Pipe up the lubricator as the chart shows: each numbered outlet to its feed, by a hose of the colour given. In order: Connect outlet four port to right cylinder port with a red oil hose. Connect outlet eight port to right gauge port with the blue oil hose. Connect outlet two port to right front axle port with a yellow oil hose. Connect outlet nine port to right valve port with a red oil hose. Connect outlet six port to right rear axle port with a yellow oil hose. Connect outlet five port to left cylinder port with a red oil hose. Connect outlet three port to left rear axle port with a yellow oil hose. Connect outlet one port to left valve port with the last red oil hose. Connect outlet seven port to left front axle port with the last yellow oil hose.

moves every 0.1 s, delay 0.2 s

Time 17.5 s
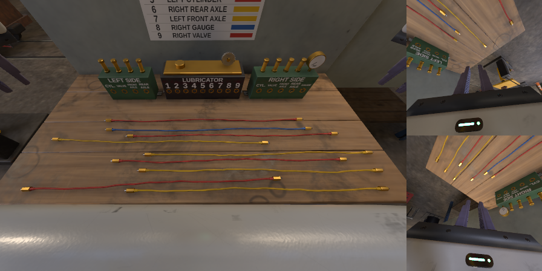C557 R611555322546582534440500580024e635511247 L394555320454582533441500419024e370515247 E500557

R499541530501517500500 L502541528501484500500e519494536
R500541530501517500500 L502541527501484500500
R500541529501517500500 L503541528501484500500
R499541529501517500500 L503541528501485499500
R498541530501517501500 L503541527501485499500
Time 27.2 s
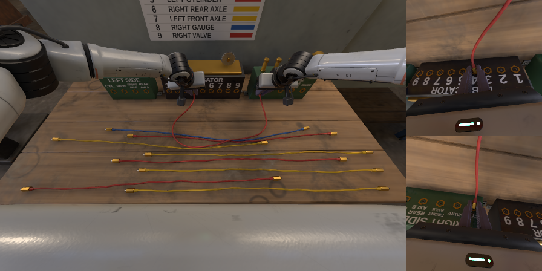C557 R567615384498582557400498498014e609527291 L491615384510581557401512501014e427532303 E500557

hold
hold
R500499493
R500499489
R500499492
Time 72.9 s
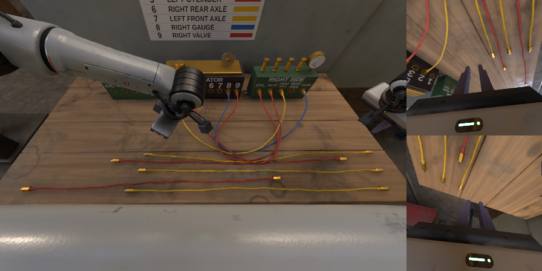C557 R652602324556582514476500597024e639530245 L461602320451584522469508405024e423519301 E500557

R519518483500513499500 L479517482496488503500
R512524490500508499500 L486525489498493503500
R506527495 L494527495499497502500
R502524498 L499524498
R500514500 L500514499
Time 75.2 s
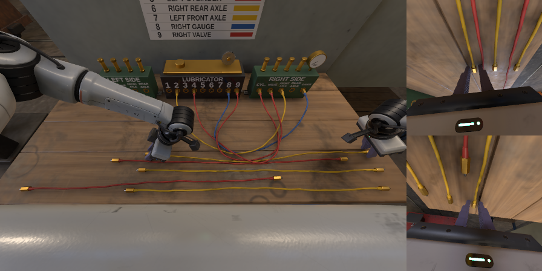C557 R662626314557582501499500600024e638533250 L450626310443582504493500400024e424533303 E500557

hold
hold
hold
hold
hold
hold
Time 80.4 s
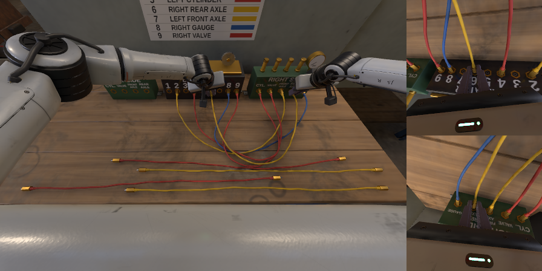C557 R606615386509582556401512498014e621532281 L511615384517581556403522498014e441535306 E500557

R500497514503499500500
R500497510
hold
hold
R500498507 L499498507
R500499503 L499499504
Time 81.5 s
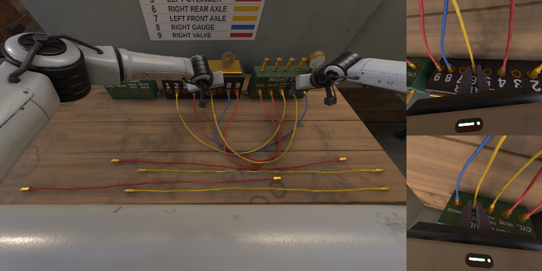C557 R606615386509581557401512498014e621532280 L511615384518579558403523499014e440535305 E500557

R500500497500500500510 L499500497499500501510
hold
R500500497
hold
L500499499
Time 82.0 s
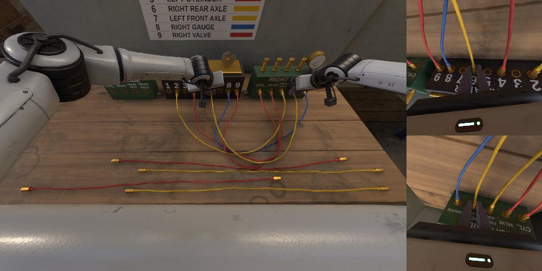C557 R606615386509581558401512498020e621532280 L511615384518580558403523499024e441535305 E500557

hold
hold
hold
R499489492 L498489492e493488501
R498478484 L494478484e484478499
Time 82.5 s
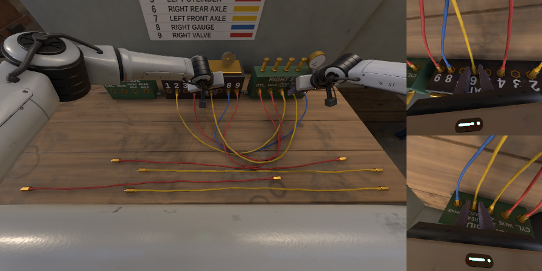C557 R607615385509581558401512498024e621532280 L511615384518580558403523499024e441535305 E500557

R501469476500501500500 L485470477e473472497
R504469472500502500500 L477470473500498500500e466473494
R508477471500507501500 L469478471499492501500
R511488470500513502500 L464488470498487502500
R512496472500516501500 L462496472497484502500
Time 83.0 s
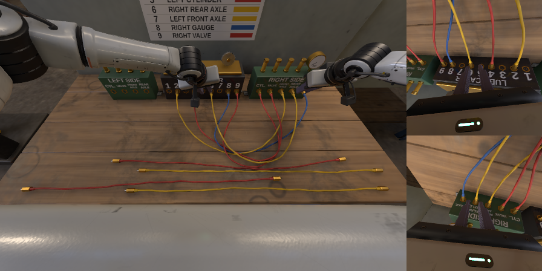C557 R608601373511581558401512503024e630527268 L501601371515580559403523494024e427522303 E500557

R511499474501516501500 L463500474497482502500
R511500475501516501500 L464502474497481503500
R512501474500517501500 L465502473497481503500
R512502474500517501500 L465502473497482503500
R511501474501517501500 L465502473497482503500
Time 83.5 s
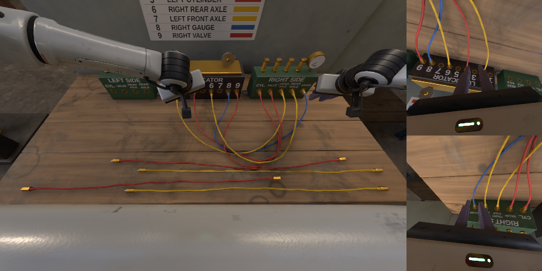C557 R615600358527580553406509533024e634528260 L482600356493582557409518462024e419518300 E500557

R511501473501517501500 L465502473498481503500
R511501473501517501500 L465502472498481503500e494496497
R511502473500517501500 L466502472497481502500e492496496
R510502473500517501500 L466501472497481502500
R510501473501517501500 L465502472497481503500
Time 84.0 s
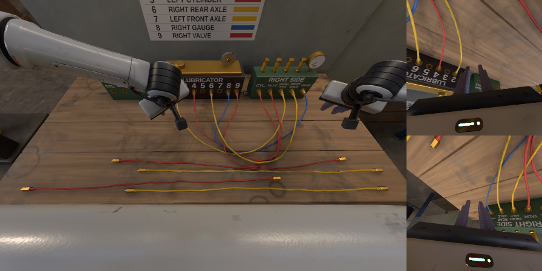C557 R621601343541580544422506562024e636529254 L463601341472584547427513433024e413516298 E500557

R511501473501517501500 L466501472497482503500
R511502472500517501500 L467501472497482503500
R510501472500517501500 L467501472498482503500
R510501473501517501500 L467501472498482502500
R509501473501517501500 L467501471497482502500
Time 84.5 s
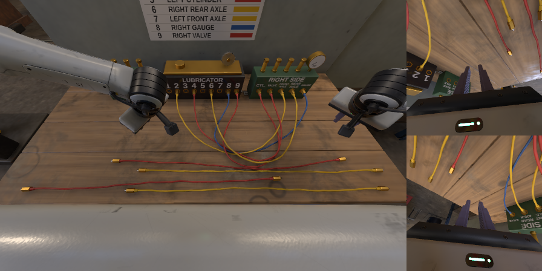C557 R626601329550581531443504582024e638530251 L446602327456584532451508413024e408516295 E500557

R509502473500517501500 L467501471497481503500
R509503474500516501500 L467502472498482503500
R509505475501515501500 L469505472498482502500e482502488
R508509476501515501500 L471509473497483502500
R506518481500512501500 L479517481498488502500
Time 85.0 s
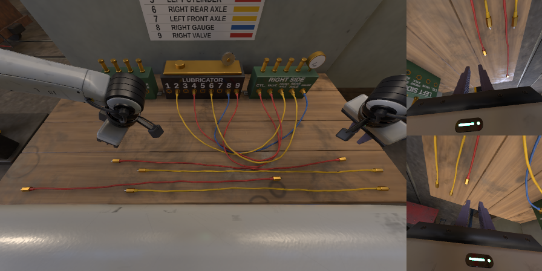C557 R632602315556581516471501596024e639531246 L428602311445583512483503402024e398518289 E500557

R505525487500508501500e501501502 L488524489499493501500
R503527493500504500500e500501506 L495526495
R500523498e498501508 L499524498
R499514500 L500515500
L500504501500500500500
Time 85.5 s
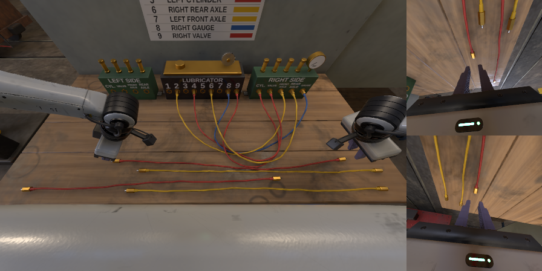C557 R634614307557582507487500599024e639533246 L420614303443582501499500400024e394523287 E500557

L500500500
hold
R500501500 L500501500
R498509500 L501509500500498500500
R497517500500501501500 L502518500500495500500
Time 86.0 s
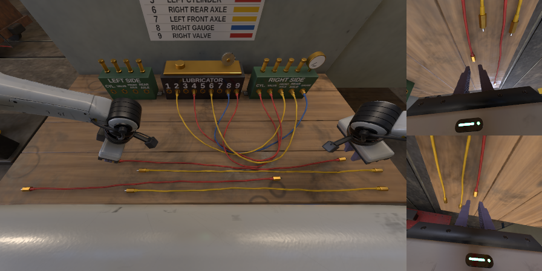C557 R634616307557582508487500599024e639533247 L420616303443582501499500400024e394526288 E500557

R498519500 L501520500
R499517500500500500500 L500517500
R499514500 L500514499
R499512500 L500512500
R500507500 L501507500
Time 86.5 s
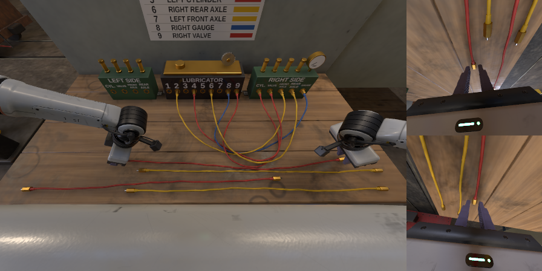C557 R633625307557582507488500599024e638534250 L421625303442582498504500400024e397530290 E500557

R500502500 L501502500
R500500500 L500500500
hold
R500500500500500500476 L500500500500500500476
hold
hold
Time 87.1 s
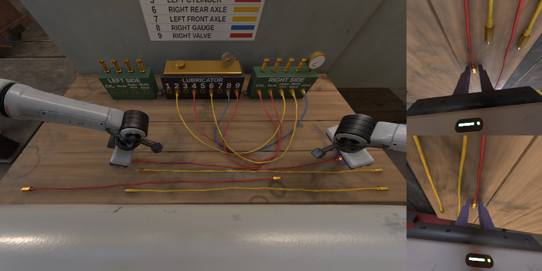C557 R633627307557582507487500599024e637535252 L421627303443582498503500400024e397532290 E500557

hold
hold
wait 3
R498487500 L502487500
R496473500500499500500 L504473501500501500500
R493462502500497500500 L505462503500504500500
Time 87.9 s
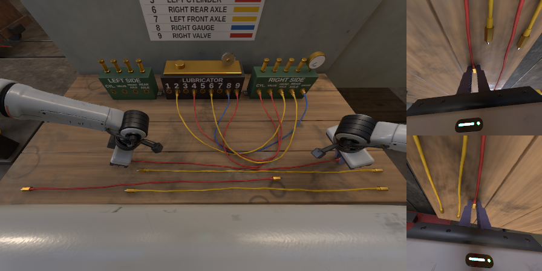C557 R633627307557582507487500599014e637535251 L421627303443582498504500400014e397531290 E500557

R488457506500493500500 L502457506500507501500
R478464517500491500500 L492463517499510501500
R469475527499490499500e491488528 L481475527499511500500
R464482534499490499500 L475483533500511500500e485485483
R464484536500490500500 L473486535500511500500
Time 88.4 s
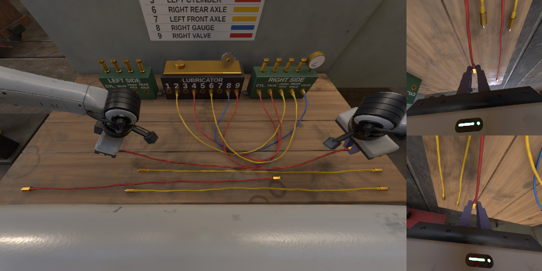C557 R627609311555582513478499598014e638532249 L421608307443582504493500400014e393522287 E500557

R464486535500490501500 L474486535501511500500
R463487535501490501500 L475487534501512501500
R461488534501489500500 L476489534500514501500
R461491531500489500500 L479492533499516501500
R461494527501488501500 L484495529500517501500
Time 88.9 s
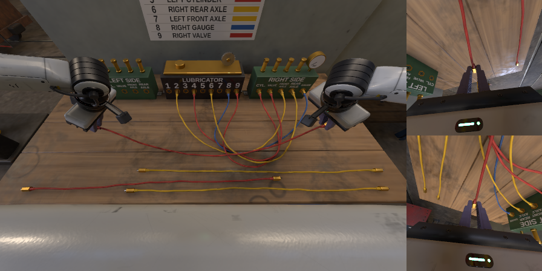C557 R606599329552582523460500592014e629526269 L407600325445582516472500404014e385516277 E500557

R460496524501487502500 L489498525500516501500e489509489
R457498522501486502500 L492499520500515501500
R452501521501485502500 L493501518500515501500
R450504519502484502500 L495502517500515501500
R449505517502483502500 L496502516499515502500
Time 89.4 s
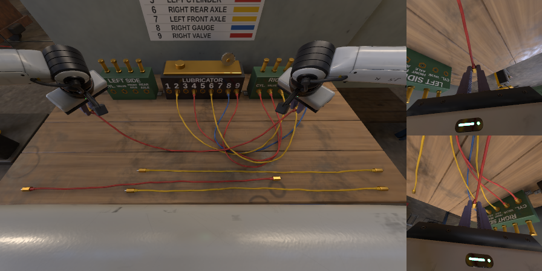C557 R581597345543583536437499578014e615524286 L398598341451581532442498418014e379519270 E500557

R448505516501482503500e477500517 L497503516499516502500
R448506515501482503500e476499516 L497504516499517501500
R449506515501483503500e478502514 L498505515499517501500e492511490
R450506514502483502500 L499505514499517501500
R450505514502483502500 L499505515500517502500
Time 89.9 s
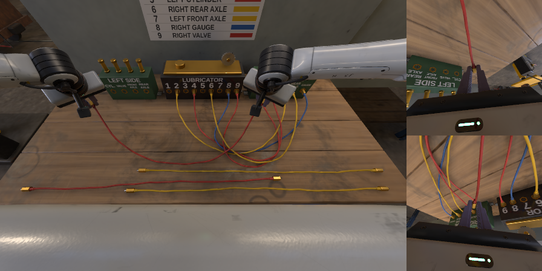C557 R553599354526583549416494554014e602524295 L396599350461581544420494440014e376522266 E500557

R450505514501484503500 L500505515500518502500
R449505514501484503500 L500506514499517501500
R448505514502483503500 L499506513499516501500
R448506514502482503500 L499506512499515501500
R450507514501483502500 L500507512499514501500
